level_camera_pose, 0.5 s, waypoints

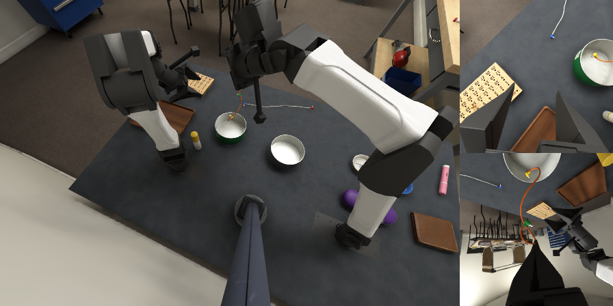R 18 391 418, -40 65 65, -85 1 -53, 0. L -119 513 537, 53 83 19, 13 14 -98, 75. Camera 624, 0 90 44, 100 0 0
R504598354460565565415501447000 L470628384553583519513514402075

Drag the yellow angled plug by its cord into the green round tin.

R505628356460565565415500448000
